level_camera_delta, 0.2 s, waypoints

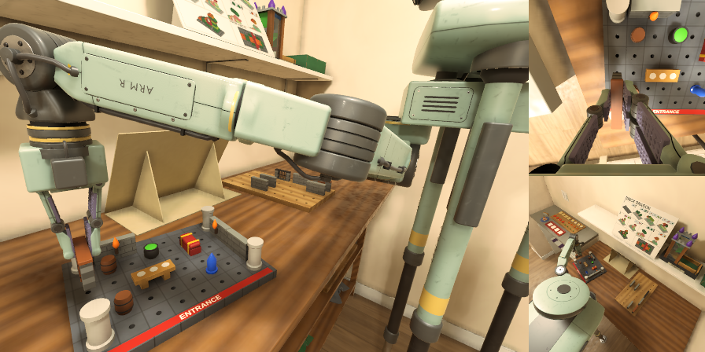R -262 213 320, 0 100 0, 75 0 66, 16. Base. Camera 355, 2 28 96, 100 -6 0

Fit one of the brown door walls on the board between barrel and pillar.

R499516500500500500484 B500500500
